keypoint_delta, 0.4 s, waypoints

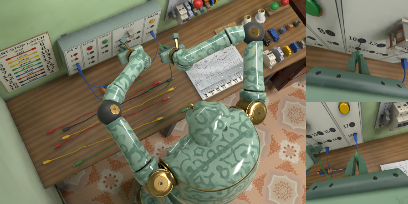R 200 1586 826, -32 73 60, 88 0 47, 11. L 19 1615 827, -33 73 60, 87 0 49, 11. Base. Camera 2606, 9 94 34, 100 -10 0

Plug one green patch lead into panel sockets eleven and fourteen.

R500500500509500506490501495 L495502507489497498508497508 B500500500
